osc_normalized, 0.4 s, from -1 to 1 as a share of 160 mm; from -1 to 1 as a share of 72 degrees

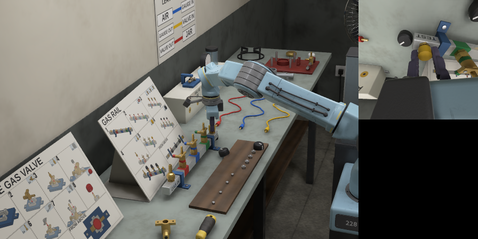R -215 -609 73, 0 -1 -100, 92 40 -1, 25. Base. Camera 1588 69 925, -84 -38 -39, -39 92 -5

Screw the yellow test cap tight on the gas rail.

[0.007, 0.061, -0.001, 0.004, -0.001, -0.669, 1.00, 0.000, 0.000, 0.000]
